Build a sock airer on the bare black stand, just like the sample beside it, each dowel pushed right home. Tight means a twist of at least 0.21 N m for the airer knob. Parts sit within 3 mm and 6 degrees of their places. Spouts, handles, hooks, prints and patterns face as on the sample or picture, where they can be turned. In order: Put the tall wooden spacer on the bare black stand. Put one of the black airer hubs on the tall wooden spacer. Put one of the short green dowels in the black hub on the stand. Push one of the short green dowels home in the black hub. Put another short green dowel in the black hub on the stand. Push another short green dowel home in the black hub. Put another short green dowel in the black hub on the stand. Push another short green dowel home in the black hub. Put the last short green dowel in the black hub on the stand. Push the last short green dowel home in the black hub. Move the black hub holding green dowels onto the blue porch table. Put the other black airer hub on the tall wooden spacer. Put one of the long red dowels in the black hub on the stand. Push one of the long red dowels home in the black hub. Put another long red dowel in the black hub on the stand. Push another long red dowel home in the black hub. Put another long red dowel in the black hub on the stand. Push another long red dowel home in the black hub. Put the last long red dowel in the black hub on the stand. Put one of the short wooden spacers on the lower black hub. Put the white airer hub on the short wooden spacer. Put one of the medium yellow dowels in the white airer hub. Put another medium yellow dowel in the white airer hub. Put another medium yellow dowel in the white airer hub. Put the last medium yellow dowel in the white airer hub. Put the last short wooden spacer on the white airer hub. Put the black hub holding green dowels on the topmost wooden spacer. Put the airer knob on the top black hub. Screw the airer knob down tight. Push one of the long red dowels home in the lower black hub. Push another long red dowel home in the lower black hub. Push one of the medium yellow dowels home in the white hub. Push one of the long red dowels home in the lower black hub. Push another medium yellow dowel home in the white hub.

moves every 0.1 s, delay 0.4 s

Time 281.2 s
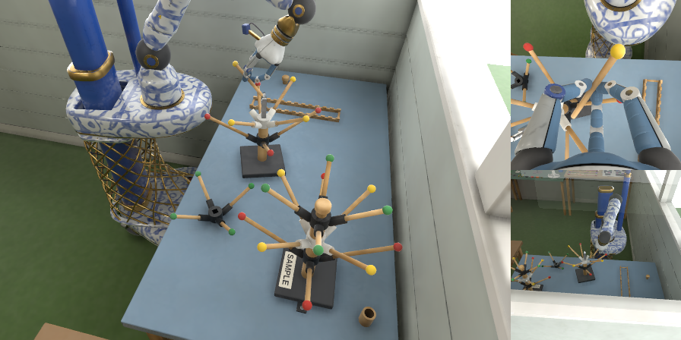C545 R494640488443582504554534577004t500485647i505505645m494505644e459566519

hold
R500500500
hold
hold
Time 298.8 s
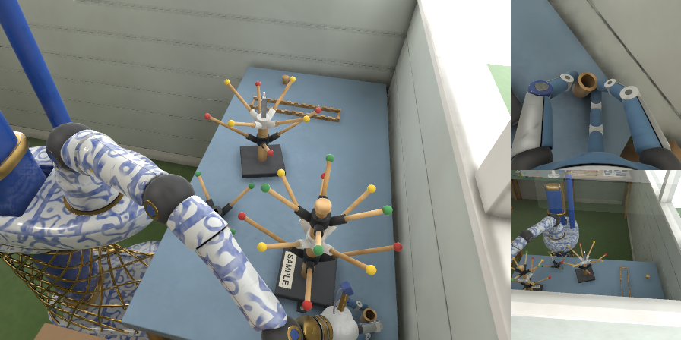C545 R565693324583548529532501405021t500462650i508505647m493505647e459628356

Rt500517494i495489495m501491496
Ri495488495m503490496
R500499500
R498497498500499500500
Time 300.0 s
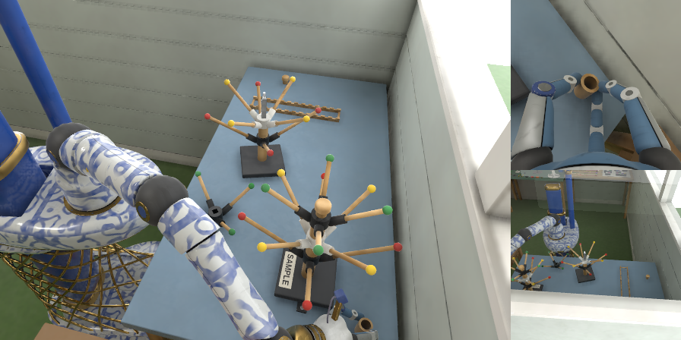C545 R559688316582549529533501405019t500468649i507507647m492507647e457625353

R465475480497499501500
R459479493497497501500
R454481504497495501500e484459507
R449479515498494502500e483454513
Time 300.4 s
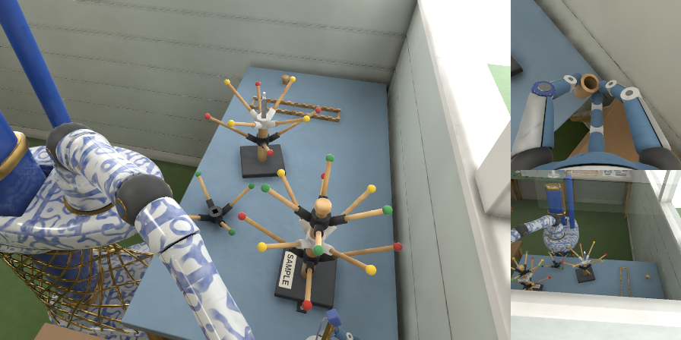C545 R549675299583551521524501403019t500468649i507507647m492507647e451619348

R449478522500494503500e481454516
R449475530501493503500e479455519
R452475534501491503500
R455474538501490503500
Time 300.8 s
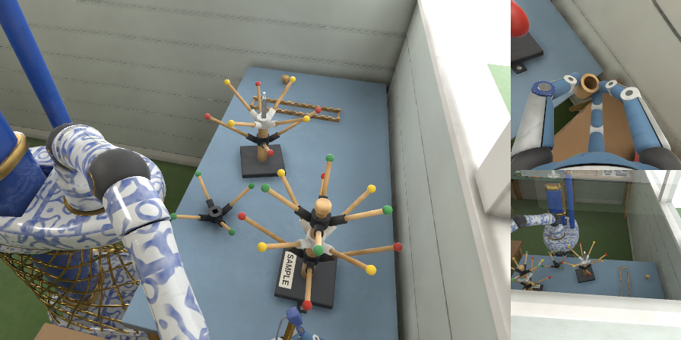C545 R531666297582553523529497404019t500468649i507507647m492507647e444604348

R458474541501489503500
R461475543501489503500
R464475545501489503500
R469475550501489503500
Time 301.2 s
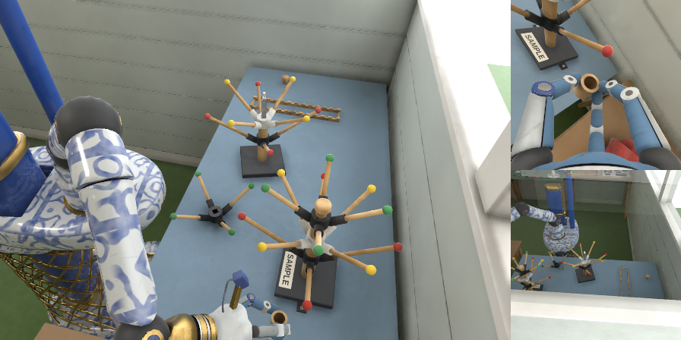C545 R509656310578555530538498408019t500468649i507507647m492507647e435585356

R476476554501488502500
R485478557501488502500
R493481559501489502500
R501483562501489501500
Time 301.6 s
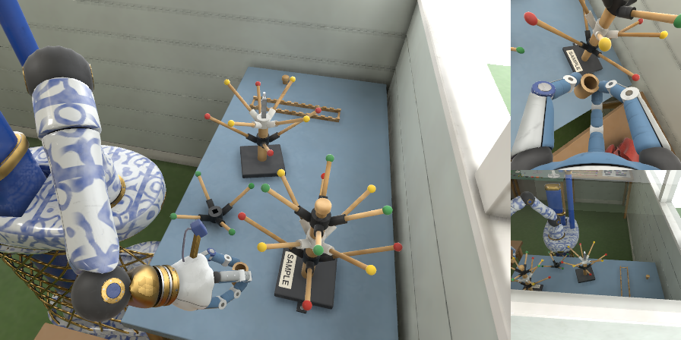C545 R494646326572557540549499413019t500468649i507507647m492507647e424570368

R507485562502490500500
R511486563502490500500
R513488562501490500500
R515489562501490500500
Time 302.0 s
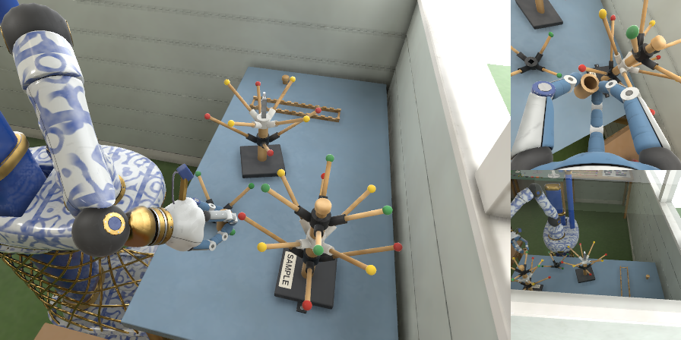C545 R487636354563559551563501422019t500468649i507507647m492507647e414560382

R515490561502491499500
R515491561502491499500
R515491561502491498500
R516491562502492498500
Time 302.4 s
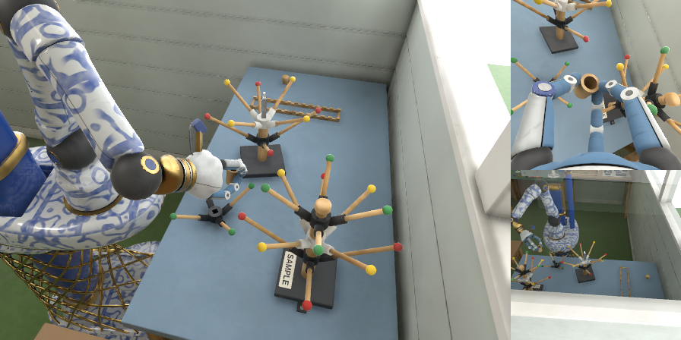C545 R491631381555558560573502432019t500468649i507507647m492507647e407556393

R516492562502492498500
R516492561502492497500
R516492561503492497500
R516492561503493497500
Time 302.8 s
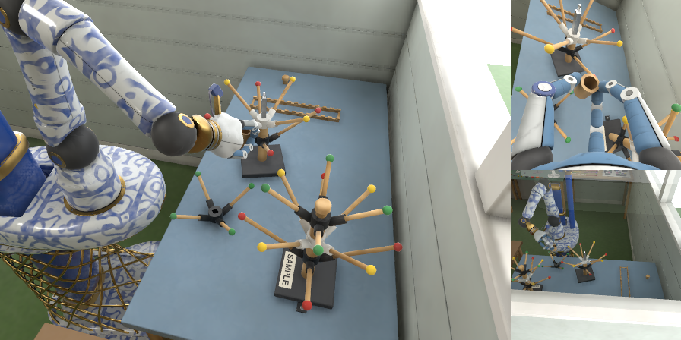C545 R497627407547556568581502442019t500468649i507507647m492507647e404555399

R515492558503493497500
R513494549502494497500
R511497539502495498500
R507500527502497499500
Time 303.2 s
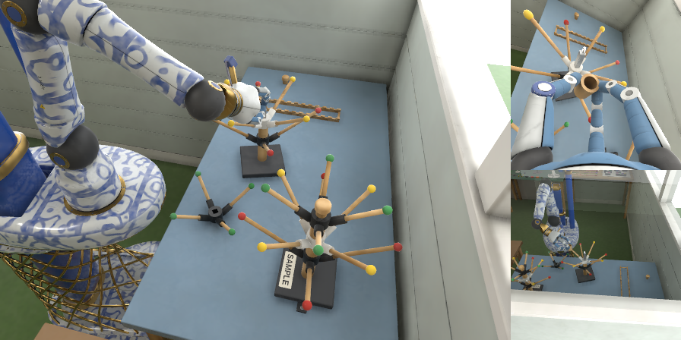C545 R503623434540552575588501452019t500468649i507507647m492507647e406555402

R504502516
R502502507501499499500
R501501502
hold
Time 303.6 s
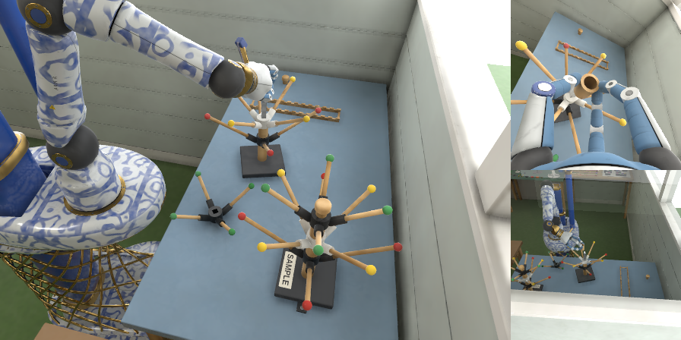C545 R508621454535549580592499460019t500468649i507507647m492507647e412556403

hold
hold
hold
R499504500
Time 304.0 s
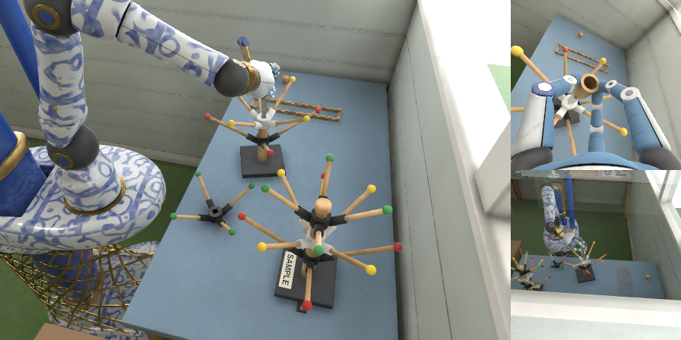C545 R509622457535548581592499461019t500468649i507507647m492507647e414557404

R499510500
R499514500
R499515500
R499513500
R500512500
R500515500500500499500
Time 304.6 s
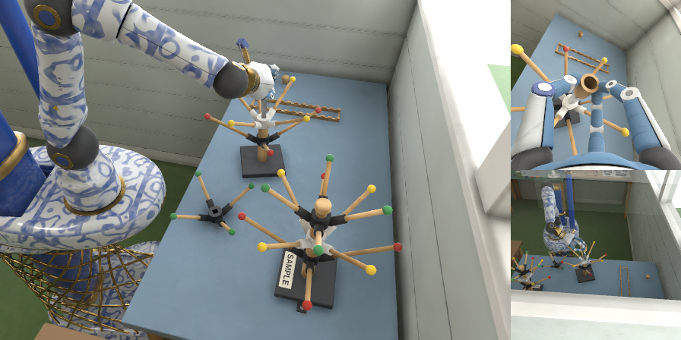C545 R509624457535548581592499461019t500468649i507507647m492507647e414557404

R500519500
R500525500
R500529500
R500524500
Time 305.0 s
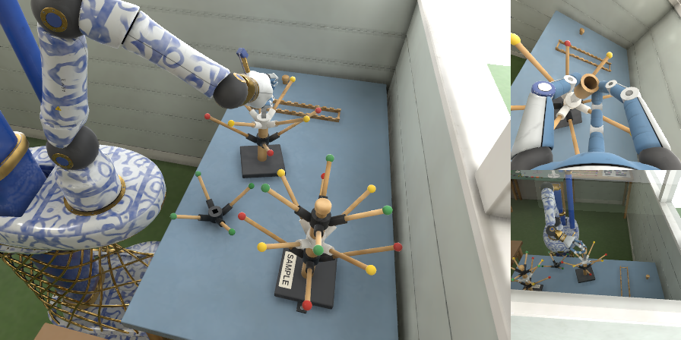C545 R509630457535548581592499461019t500468649i507507647m492507647e417558403

R499517500
R499510500
R500507500
hold
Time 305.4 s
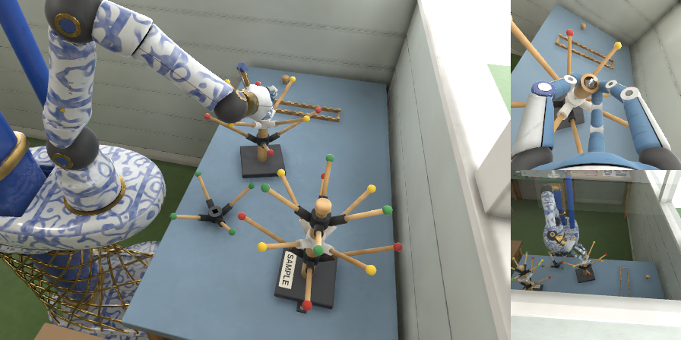C545 R509640457535547581592498461019t500468649i507507647m492507647e423560403

hold
hold
Rt500491499i504502500m496502500
Rt500493499
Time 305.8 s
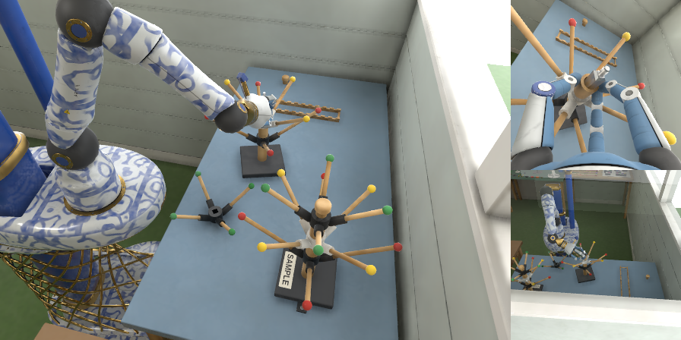C545 R509645457535547581592498461019t500468649i507507647m492507647e426561402

Rt500493499i504502500m496502500
R499500500t500490499i505503500m496502499
Rt500491500i502502500m497502500
Rt500495500i501501500m499501500
Rt500501500i501499500m499500501
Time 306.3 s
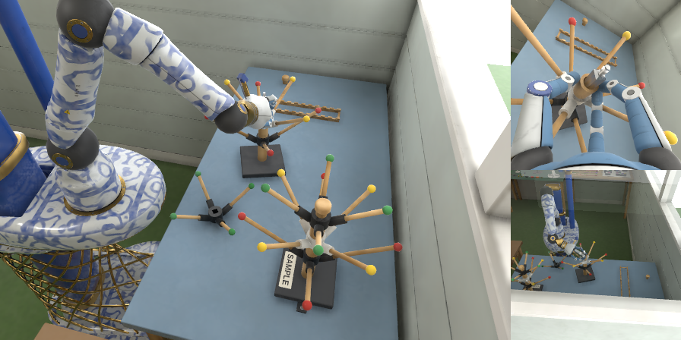C545 R509646457536548581592498460023t500464649i508508647m491507646e426561402

Rt500504499i502498500m499499501
Rt500504499
Rt500503499i502499500m499499500
hold
